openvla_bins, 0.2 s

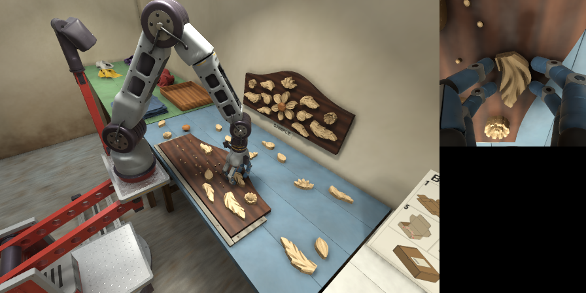R 72 126 881, -1 79 61, 78 -37 50, 47, tips 19 -31 146, 18 31 147, -18 31 147, -18 -31 147. Base. Camera 669, 1 -80 -60

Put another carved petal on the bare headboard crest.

128 126 127 128 128 128 95 128 128 128 128 128 128 128 128 128 128 128 128 128 128 128
